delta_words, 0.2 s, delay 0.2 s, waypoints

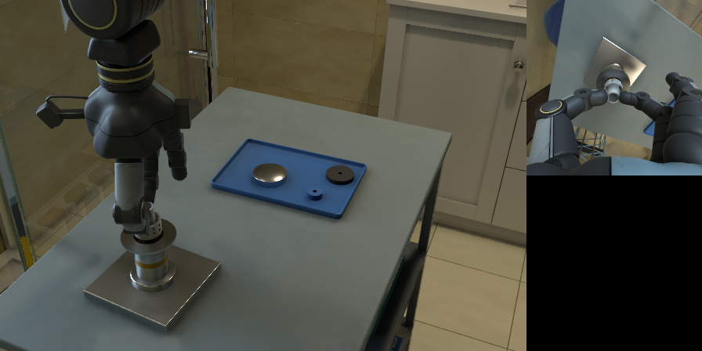R -147 490 640, 0 100 0, 2 0 100, 16, tips 0 -22 158, 30 94 176, 0 17 160, -30 95 176. Camera 1462, 0 57 82, 100 0 0

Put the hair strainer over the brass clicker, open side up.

R right 1 down 20 cw 1 close 14t500504498i500501500m500493496r500500500
